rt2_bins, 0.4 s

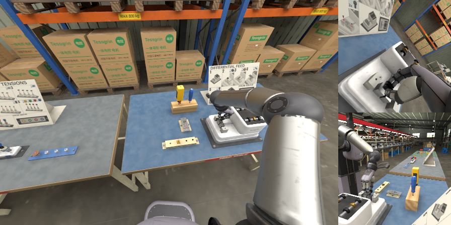R 582 -296 132, -1 0 -100, 20 -98 0, 14, tips 12 25 104, 19 51 105, 5 50 105, -9 36 47. Base. Camera 131 2 654, 67 4 -74, 5 -100 0

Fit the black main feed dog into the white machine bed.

0 128 128 123 128 128 128 255 128 128 128 128 128 128 128 128 128 128 128 128 128 128 128
